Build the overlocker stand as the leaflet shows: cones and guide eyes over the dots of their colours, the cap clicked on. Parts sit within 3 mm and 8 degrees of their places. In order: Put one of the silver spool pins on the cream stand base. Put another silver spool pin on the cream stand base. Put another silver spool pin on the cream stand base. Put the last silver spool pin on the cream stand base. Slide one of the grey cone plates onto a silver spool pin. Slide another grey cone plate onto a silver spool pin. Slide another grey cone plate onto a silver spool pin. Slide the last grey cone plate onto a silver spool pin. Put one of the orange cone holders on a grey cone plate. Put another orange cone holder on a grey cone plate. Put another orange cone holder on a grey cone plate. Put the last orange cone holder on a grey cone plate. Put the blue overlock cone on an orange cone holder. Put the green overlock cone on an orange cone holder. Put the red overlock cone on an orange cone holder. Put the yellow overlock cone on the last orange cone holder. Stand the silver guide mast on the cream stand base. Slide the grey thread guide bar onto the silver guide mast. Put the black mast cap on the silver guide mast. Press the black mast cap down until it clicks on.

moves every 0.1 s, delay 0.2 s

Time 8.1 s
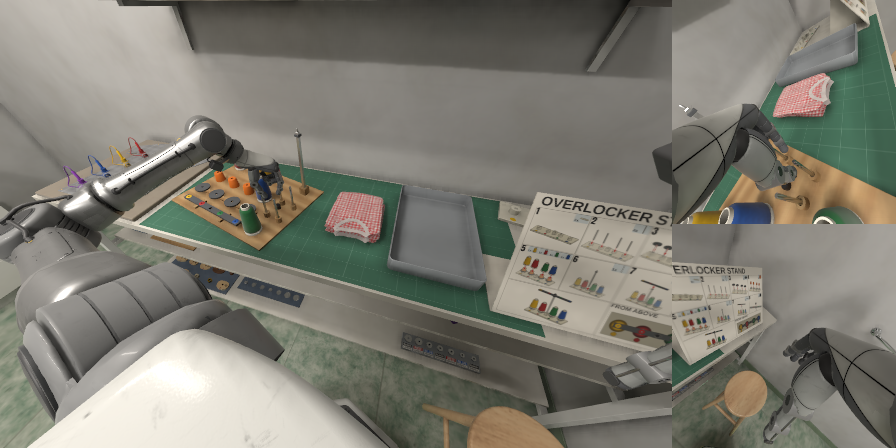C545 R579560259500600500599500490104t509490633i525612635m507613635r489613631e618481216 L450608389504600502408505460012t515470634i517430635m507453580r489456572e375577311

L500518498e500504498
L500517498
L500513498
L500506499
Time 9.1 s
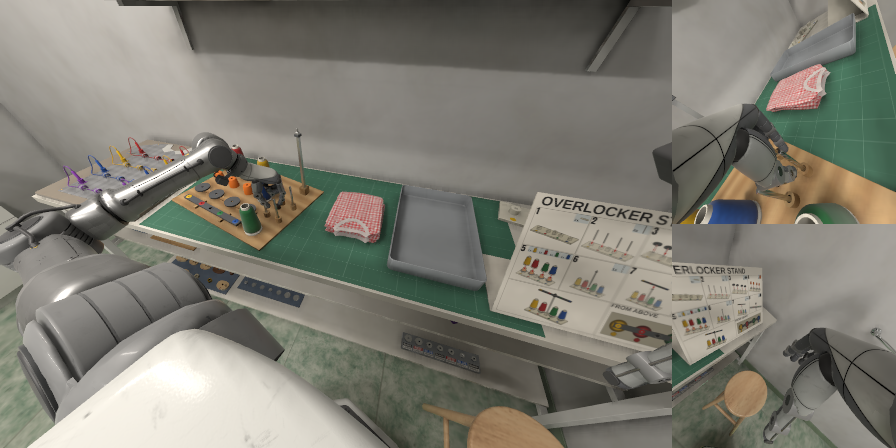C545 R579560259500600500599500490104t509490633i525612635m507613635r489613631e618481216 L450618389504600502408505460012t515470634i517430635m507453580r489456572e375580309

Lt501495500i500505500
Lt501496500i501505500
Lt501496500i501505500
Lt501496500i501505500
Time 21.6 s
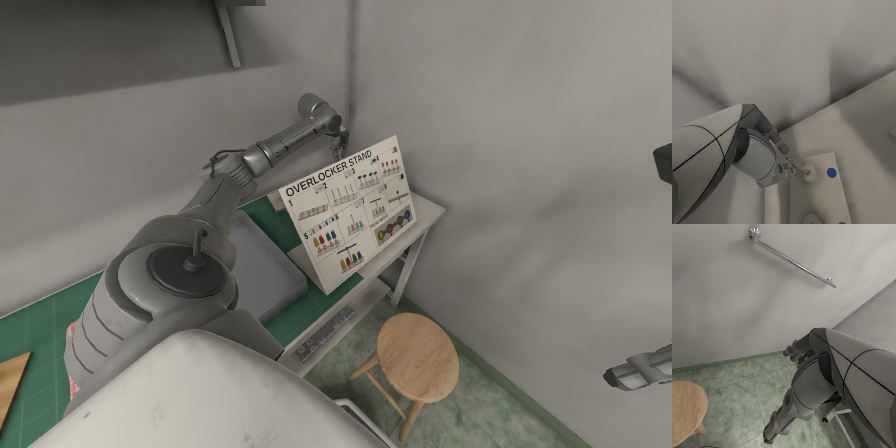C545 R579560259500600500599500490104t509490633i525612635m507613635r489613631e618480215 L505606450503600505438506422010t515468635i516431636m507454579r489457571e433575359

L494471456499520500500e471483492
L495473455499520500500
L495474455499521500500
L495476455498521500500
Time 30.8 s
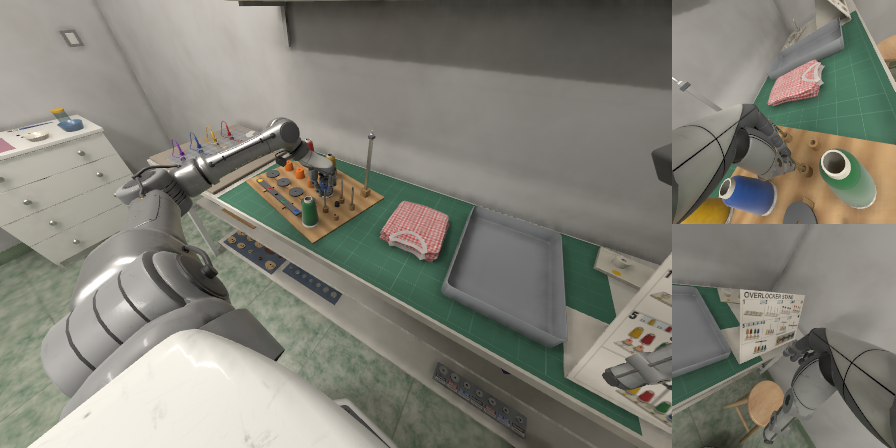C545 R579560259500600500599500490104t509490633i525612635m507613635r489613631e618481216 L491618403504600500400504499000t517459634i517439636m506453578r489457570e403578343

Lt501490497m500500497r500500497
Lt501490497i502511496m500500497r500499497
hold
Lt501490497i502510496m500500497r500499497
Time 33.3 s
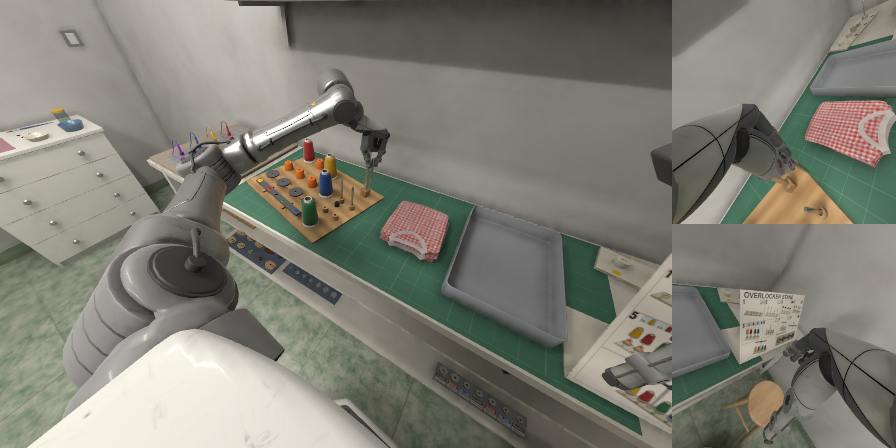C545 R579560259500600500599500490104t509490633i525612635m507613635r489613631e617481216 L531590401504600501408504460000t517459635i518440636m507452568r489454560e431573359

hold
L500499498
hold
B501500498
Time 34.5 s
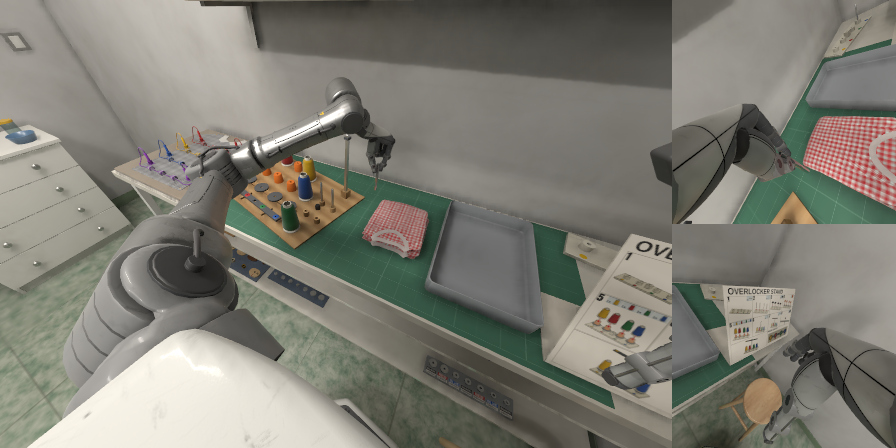C545 R579560259500600500599500490104t509490633i525612635m507613635r489613631e618481214 L533593401504600502408505460000t517459635i518440636m507452568r489454560e435574361

B519511426
B520512422
B521513418
B522513416
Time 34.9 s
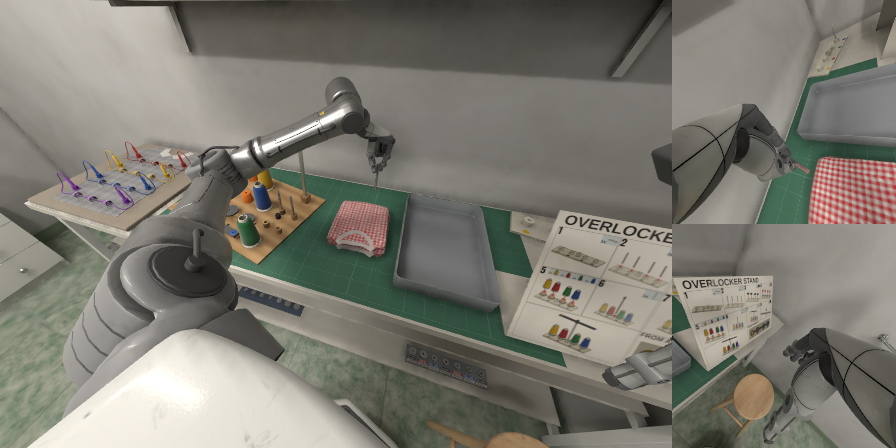C545 R579560259500600500599500490104t509490633i525612635m507613635r489613631e618481213 L533593401504600502408505460000t517459635i518440636m507452568r489454560e436574362

B522513415
B522513415
B521513417
B521513419
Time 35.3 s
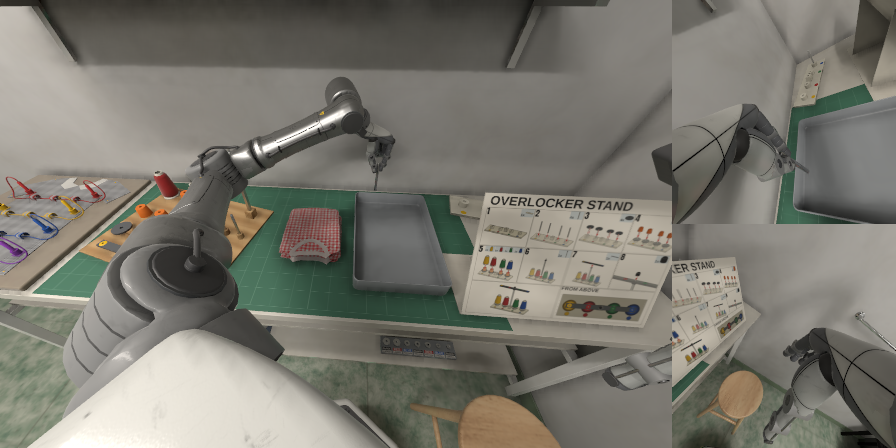C545 R579560259500600500599500490104t509490633i525612635m507613635r489613631e618481213 L533593401504600502408504460000t517459635i518440636m507452568r489454560e436574362

B519512423
B518511428
B517510433
B515510440
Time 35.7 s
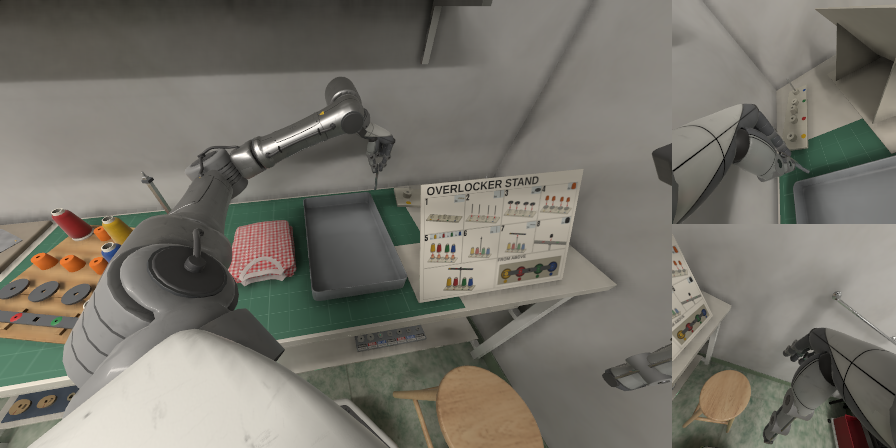C545 R579560259500600500599500490104t509490633i525612635m507613635r489613631e618481213 L533593401504600502408504460000t517459635i518440636m507452568r489454560e435574361

B513509448
B511507456
B509506465
B506504474
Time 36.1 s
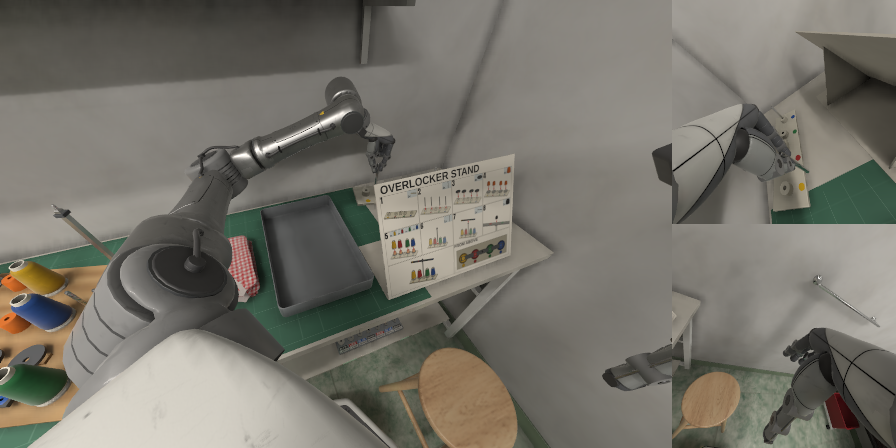C545 R579560259500600500599500490104t509490633i525612635m507613635r489613631e618480214 L533593401504600502408504460000t517459635i518440636m507452568r489454560e434574360

B504503484
hold
hold
hold
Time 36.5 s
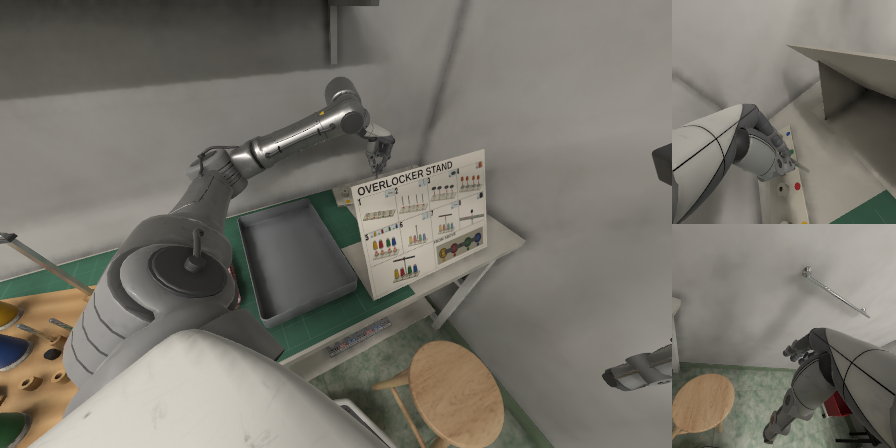C545 R579560259500600500599500490104t509490633i525612635m507613635r489613631e617480215 L533593401504600502408504460000t517459635i518440636m507452568r489454560e431574359

hold
hold
L501498499
L502494502
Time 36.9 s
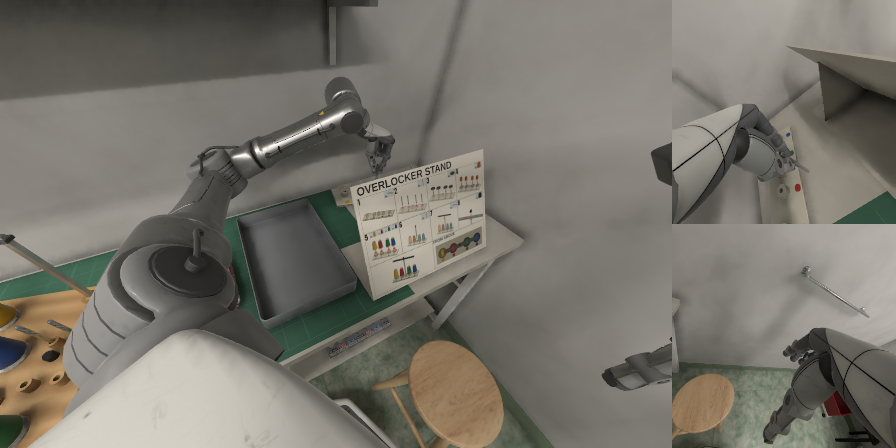C545 R579560259500600500599500490104t509490633i525612635m507613635r489613631e618481216 L533593401504600502408505460000t517459635i518440636m507452568r489454560e432574359

L504490506
L510493516500498500500
L517501525500496500500
L522509534500493500500
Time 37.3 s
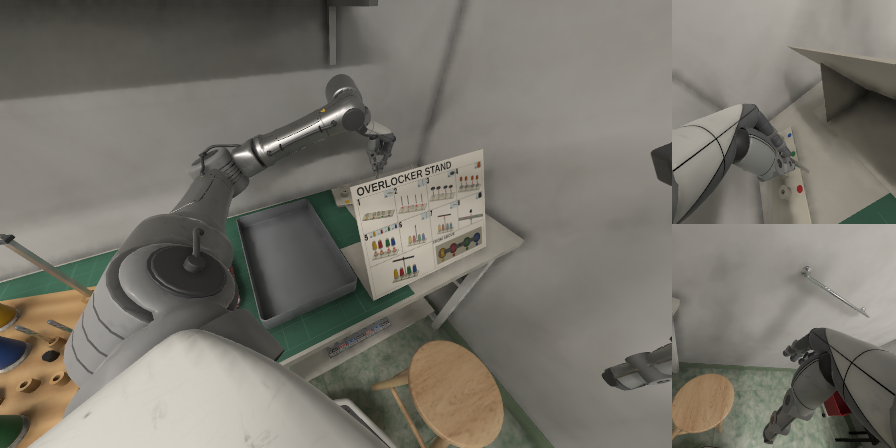C545 R579560259500600500599500490104t509490633i525612635m507613635r489613631e618481216 L534590403504600502409505460000t517459635i518440636m507452568r489454560e435573360

L525514540501492500500
L525517542501492500500
L525519541501492500500
L523521538501492500500
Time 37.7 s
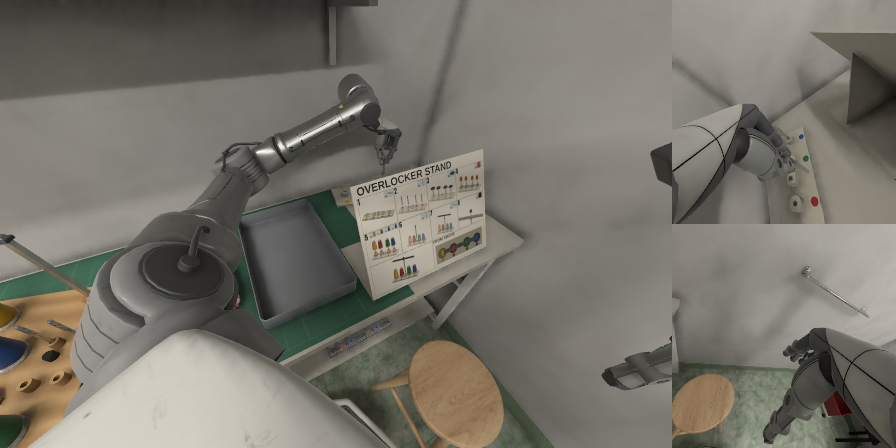C545 R579560259500600500599500490104t509490633i525612635m507613635r489613631e618480216 L543595419504600501413504452000t517459635i518440636m507452568r489454560e451574363

L521523533502493500500
L514523522
L507521511
L502514503
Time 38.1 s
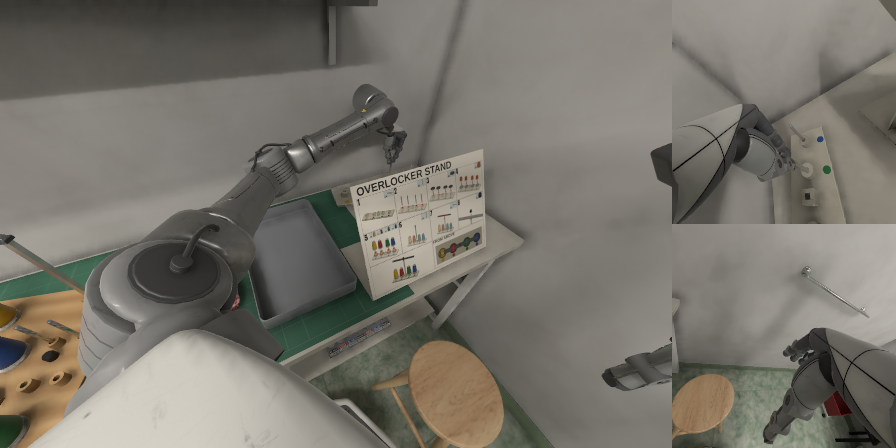C545 R579560259500600500599500490104t509490633i525612635m507613635r489613631e617480215 L552604434503600501418503443000t517459635i518440636m507452568r489454560e466575363

L500506500
hold
hold
hold
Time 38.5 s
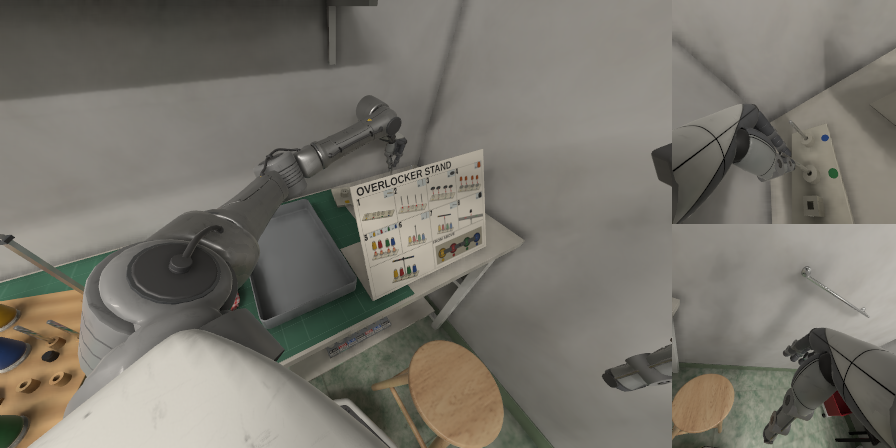C545 R579560259500600500599500490104t509490633i525612635m507613635r489613631e617480215 L553610436503600502418504443000t517459635i518440636m507452568r489454560e467577362

L500500498
L500501499500500501500
L500502499
L500503499
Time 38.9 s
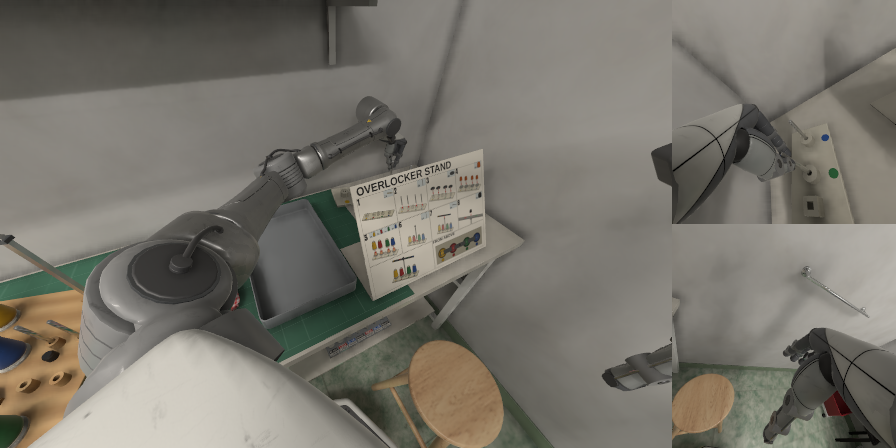C545 R579560259500600500599500490104t509490633i525612635m507613635r489613631e617480215 L553611436503600503418504443000t517459635i518440636m507452568r489454560e467577362

L500504498
L500504498
L500504498
L500504499
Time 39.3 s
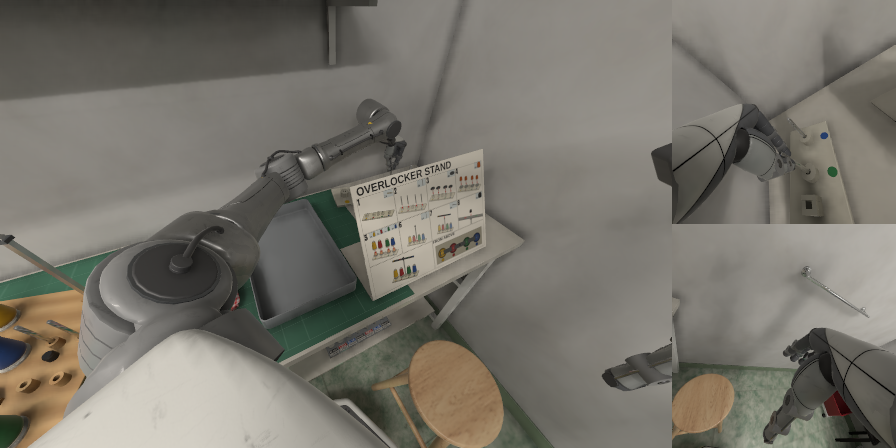C545 R579560259500600500599500490104t509490633i525612635m507613635r489613631e617480215 L554613436503600502418504443000t517459635i518440636m507452568r489454560e468578362

L500504499
L500505498
L499505498
L499504499t502493498i501506498r500499500
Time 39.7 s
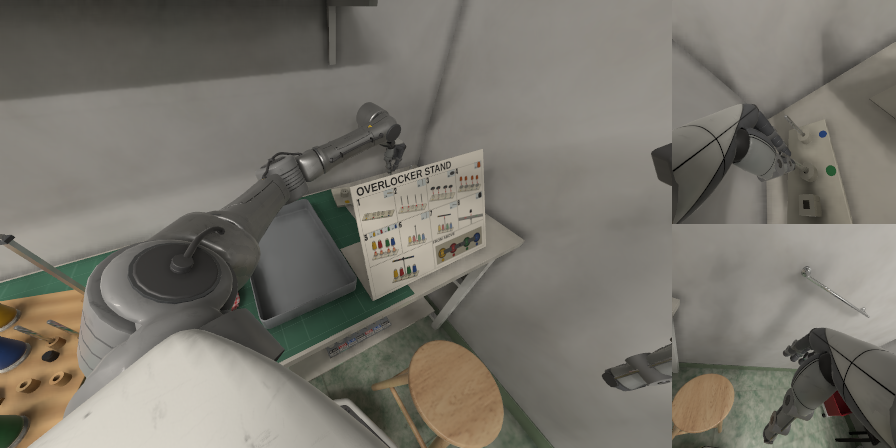C545 R579560259500600500599500490104t509490633i525612635m507613635r489613631e617480215 L554615436502600502418503443000t517459635i518440636m507452568r489454560e468579362

L500503499t500498500i500501500r500499500
L500502498t500501500i500499500r500501500
Lr500501500
Lt500501500
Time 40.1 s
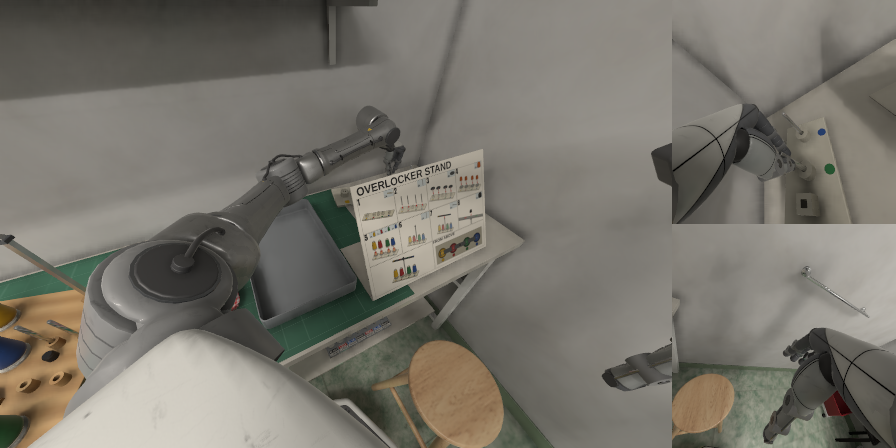C545 R579560259500600500599500490104t509490633i525612635m507613635r489613631e617480215 L554617436503600503418504443000t517460635i518438636m507452568r489454560e468580361

Lt500501500i500499500
Lt499504500i499496500
Lt499506499i499494499m500500502r500501504
Lt499504499i499496499m500501508r500501506
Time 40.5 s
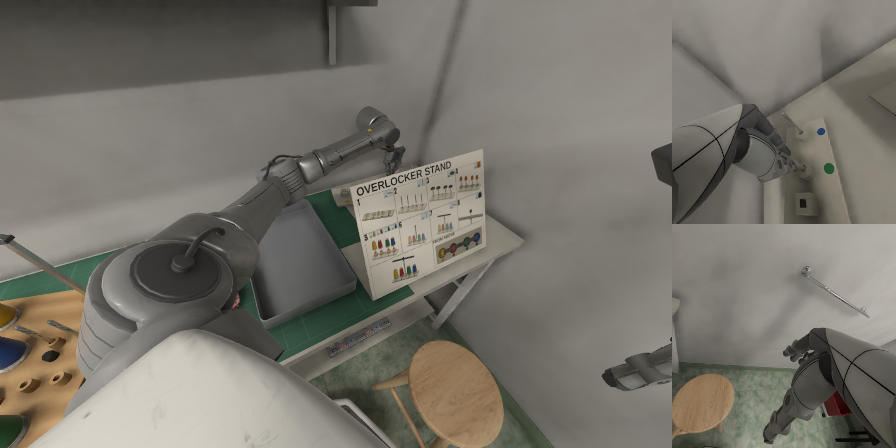C545 R579560259500600500599500490104t509490633i525612635m507613635r489613631e617480215 L553617436503600503418504443001t516462635i518437636m507452568r489455560e468580361

Lt500501500m500500506r500502508
Lm500500503r500501506
L500499499t500499500m500500502r500500504
Lr500500503
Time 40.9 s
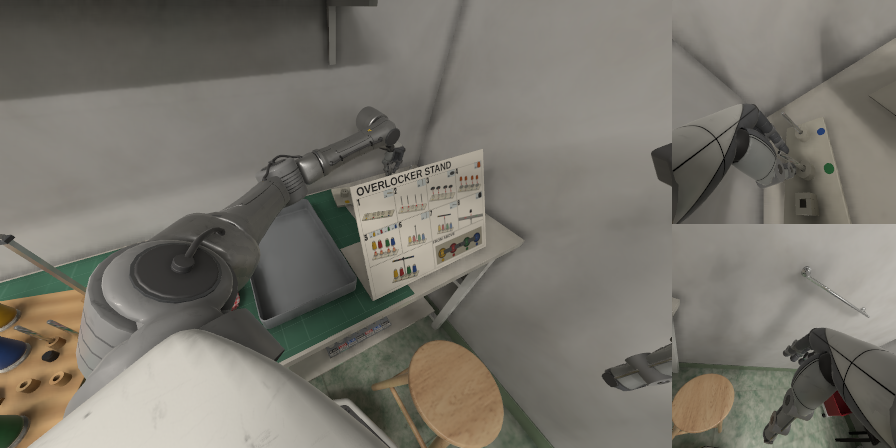C545 R579560259500600500599500490104t509490633i525612635m507613635r489613631e617480215 L553617436503600503418504443007t516466635i517433635m507452574r489457569e468580361

Lm500500502
Li500501500m500500502
Lm500500502
Lm499500502
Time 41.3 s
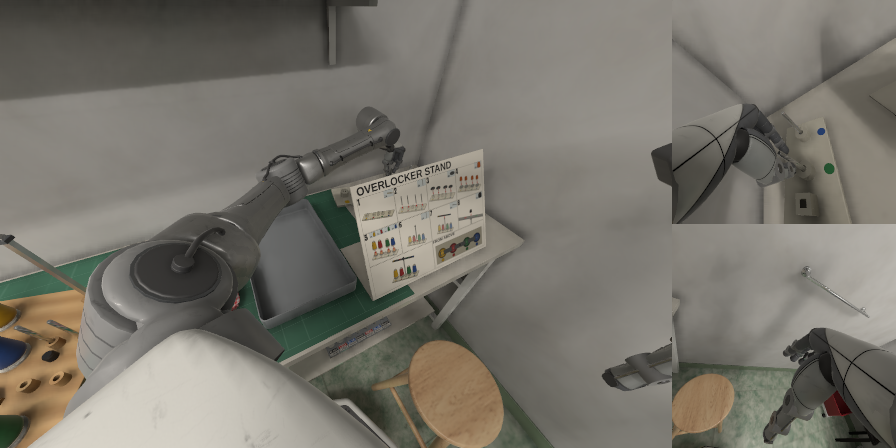C545 R579560259500600500599500490104t509490633i525612635m507613635r489613631e617480215 L553617436503600503418504443006t516465634i517433635m507453576r489457571e468580361

L500496498m499500502
L500488498m500500502
L499479498t499503500i499497500m500500502
L496473494t499505500i499496500
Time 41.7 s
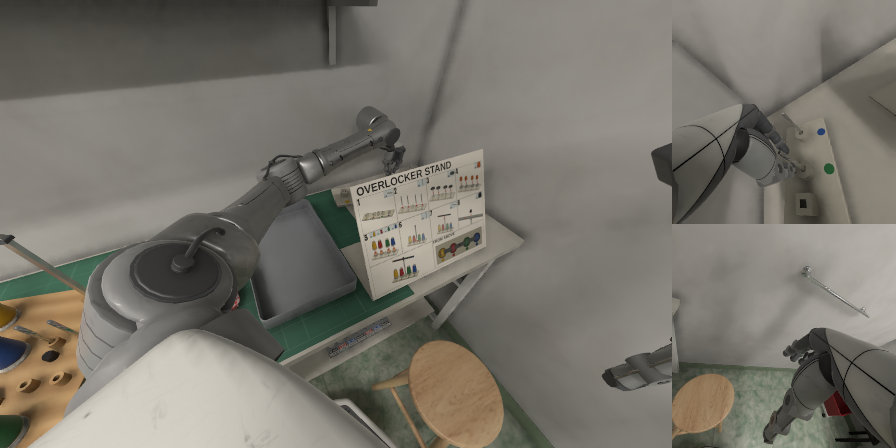C545 R579560259500600500599500490104t509490633i525612635m507613635r489613631e617480215 L554616436503600502418503443005t516465634i517434635m507453579r489457571e468580361

L490472488
L480477476500502500500
L471483466500505500500e455500499
L465487459499506500500
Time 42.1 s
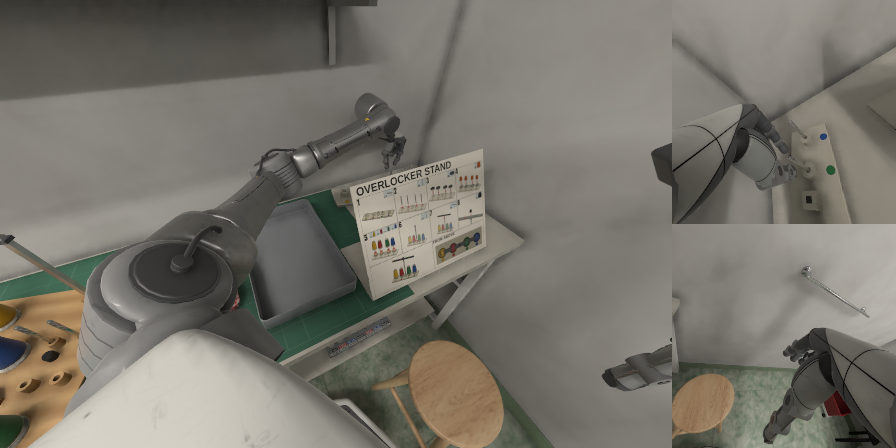C545 R579560259500600500599500490104t509490633i525612635m507613635r489613631e617480215 L549605431503600503417504444012t515470634i516430635m507453580r489457571e460577362

L463487456499506500500
L462488455499506501500
L462489455499506501500
L465491458498506500500
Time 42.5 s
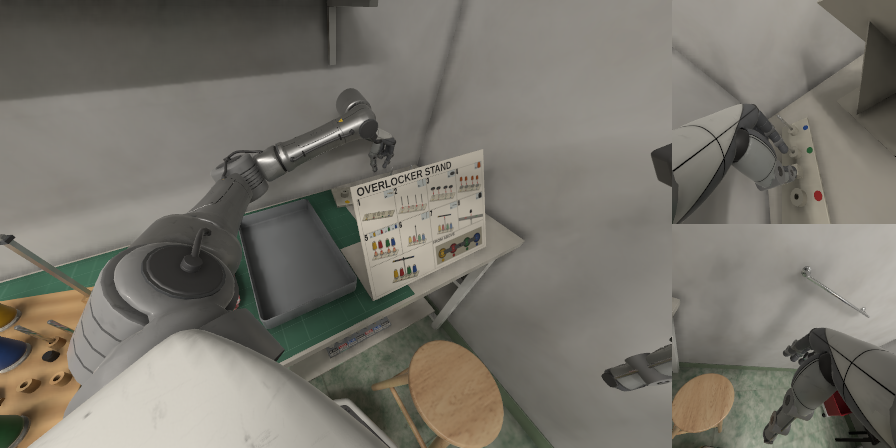C545 R579560259500600500599500490104t509490633i525612635m507613635r489613631e618481216 L535601414503600504413504451012t515470634i516430635m507453580r489457571e438578360

L469494463498506500500
L478502473
L487508483
L494507492
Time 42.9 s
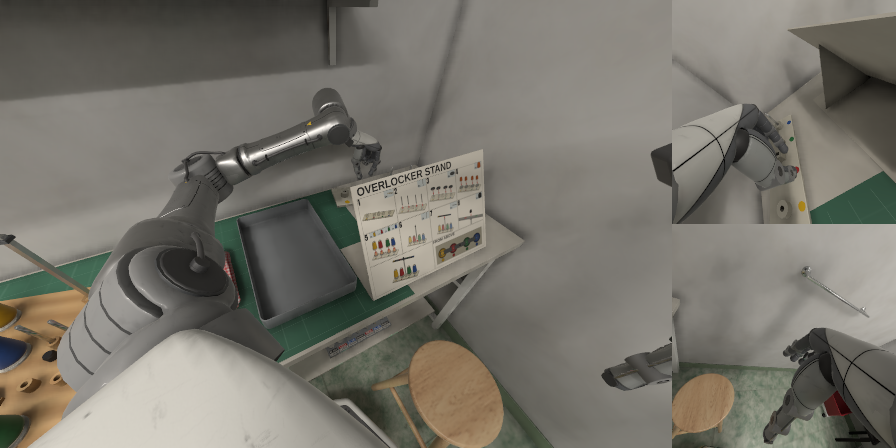C545 R579560259500600500599500490104t509490633i525612635m507613635r489613631e618481216 L523599400503600503410504457012t515470634i516430635m507453580r489457571e421575354

hold
hold
hold
hold
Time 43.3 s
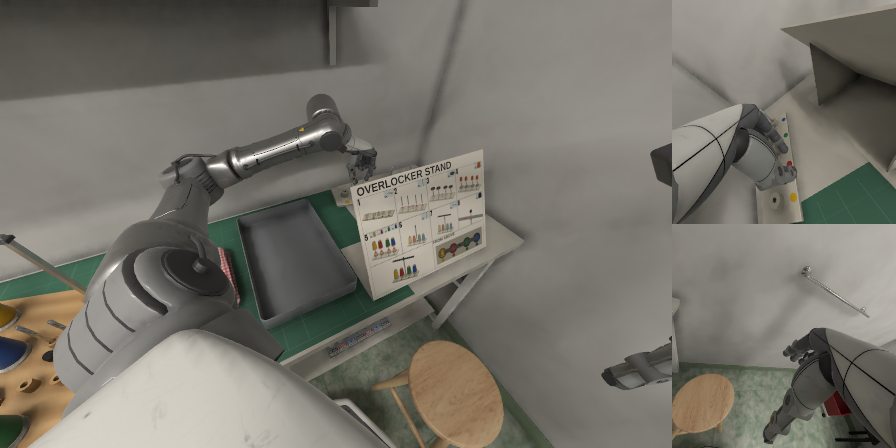C545 R579561259500600500599500490104t509490633i525612635m507613635r489613631e618481216 L521601398503600502410503457012t515470634i516430635m507453580r489457571e419576353

B499499505
B497498514
B494496524
B492494533
B490492542
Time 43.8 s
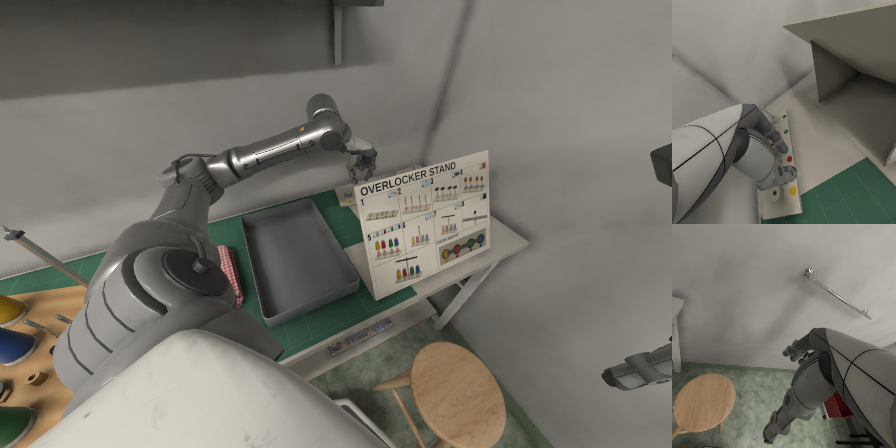C545 R579561259500600500599500490104t509490633i525612635m507613635r489613631e617481215 L521601398503600502410503457012t515470634i516430635m507453580r489457571e420576354

B488490551
B486489558
B484488565
B483487571
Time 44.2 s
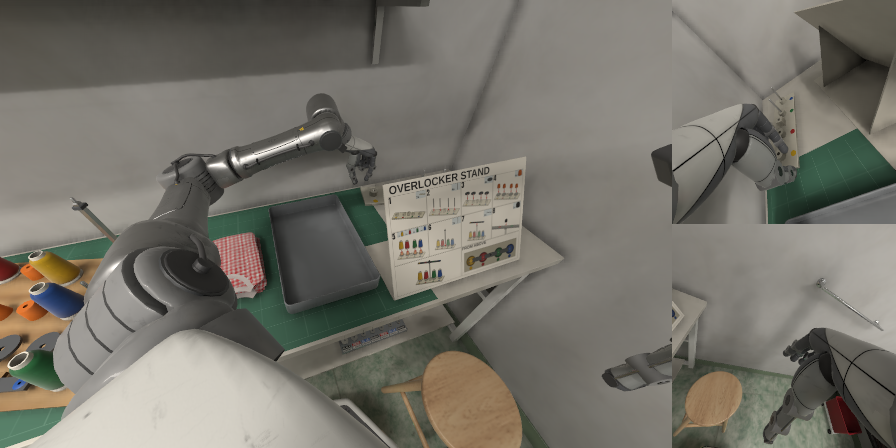C545 R579560259500600500599500490104t509490633i525612635m507613635r489613631e618481215 L521601398503600502410503457012t515470634i516430635m507453580r489457571e419576353

B482485576
B482484580
B481484583
B480484585
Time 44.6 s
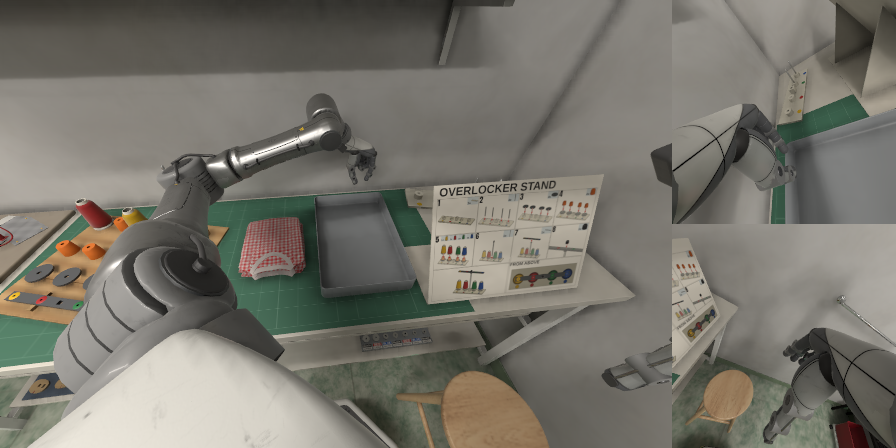C545 R579560259500600500599500490104t509490633i525612635m507613635r489613631e618481215 L521601398503600502410503457012t515470634i516430635m507453580r489457571e419576353

B480484585
B481484584
B481484583
B481484580
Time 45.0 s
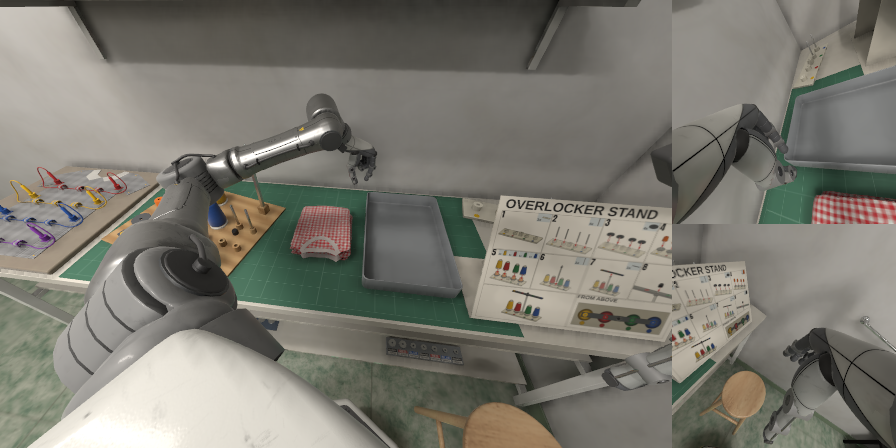C545 R579560259500600500599500490104t509490633i525612635m507613635r489613631e618481216 L521601398503600502410504457012t515470634i516430635m507453580r489457571e419576353

L501499498 B482485576
B483487571
B485488565
B486489559
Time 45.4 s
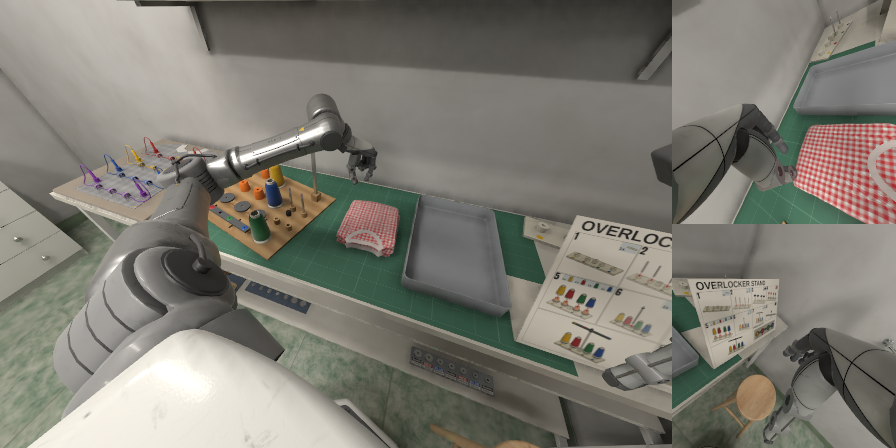C545 R579560259500600500599500490104t509490633i525612635m507613635r489613631e618481214 L521601398503600502410504457012t515470634i516430635m507453580r489457571e423576356

B488490551
B490492543
B492494533
B494496524
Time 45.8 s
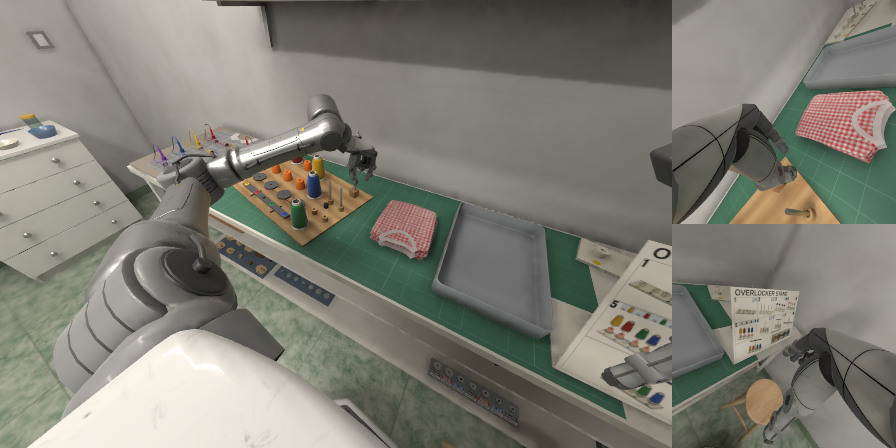C545 R579560259500600500599500490104t509490633i525612635m507613635r489613631e618481216 L521601398503600502410504457012t515470634i516430635m507453580r489457571e419576353

B497498514
hold
hold
hold
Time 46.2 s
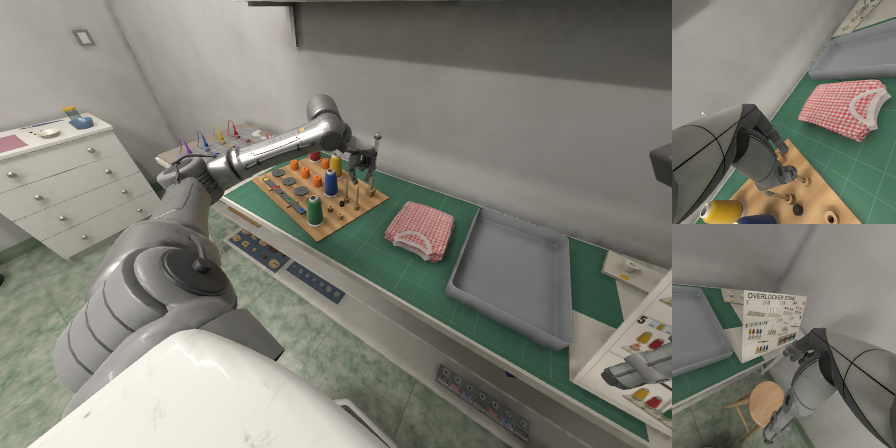C545 R579560259500600500599500490104t509490633i525612635m507613635r489613631e618481216 L521601398503600502410504457012t515470634i516430635m507453580r489457571e419576353

hold
hold
hold
hold
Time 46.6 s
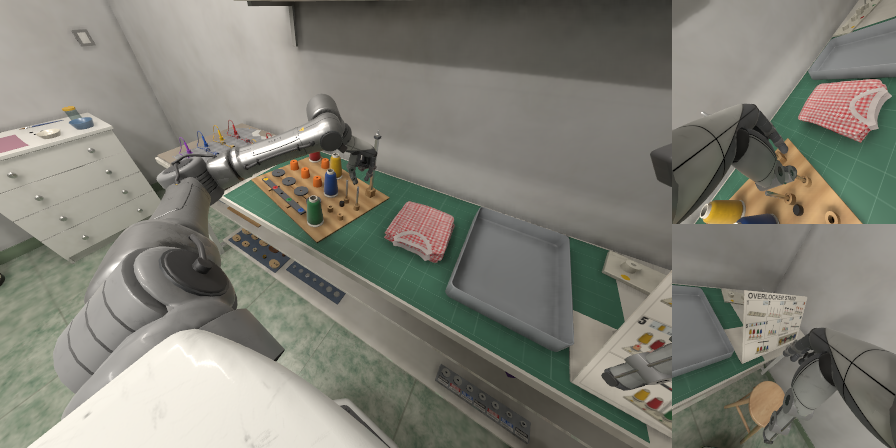C545 R579560259500600500599500490104t509490633i525612635m507613635r489613631e618481216 L521601398503600502410503457012t515470634i516430635m507453580r489457571e419576353

L499496504
L499494509500501500500
L497500516500502499500
L497510519500503499500
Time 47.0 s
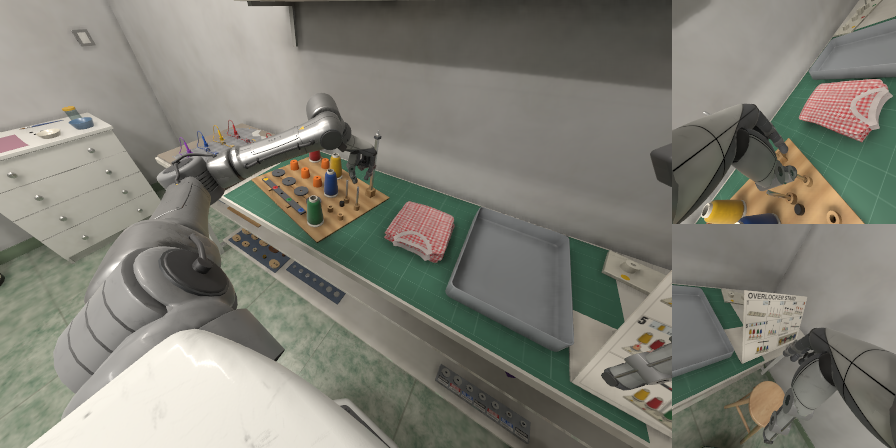C545 R579560259500600500599500490104t509490633i525612635m507613635r489613631e618481216 L521600400503600502410503458012t515470634i516430635m507453580r489457571e419575354

L497518514
L499521506
L499515500
L500506499
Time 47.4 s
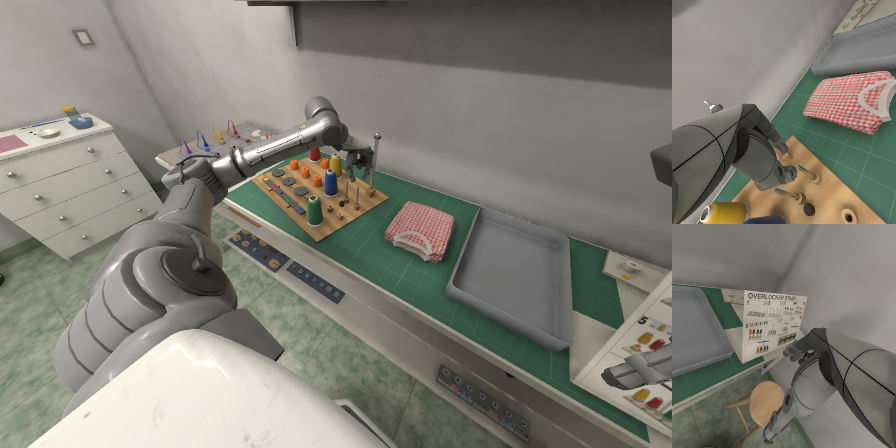C545 R579560259500600500599500490104t509490633i525612635m507613635r489613631e618481216 L520605406504600501408504460012t515470634i516430635m507453580r489457571e421577354

hold
hold
hold
L500504498
L500509498
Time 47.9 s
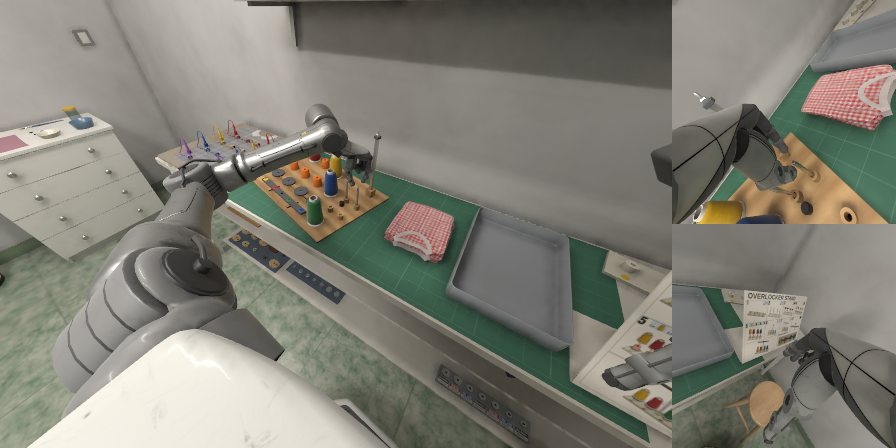C545 R579560259500600500599500490104t509490633i525612635m507613635r489613631e618481216 L520608406504600502408504460012t515470634i516430635m507453580r489457571e420579353

L500516498
L500519499
L500517499
L500512498
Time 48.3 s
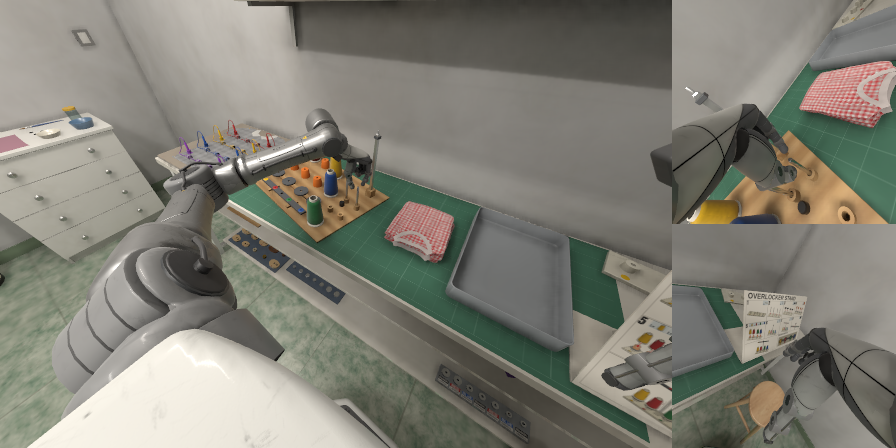C545 R579560259500600500599500490104t509490633i525612635m507613635r489613631e618481216 L519613406504600502408504460012t515470634i516430635m507453580r489457571e420582352

L500506498
hold
hold
hold
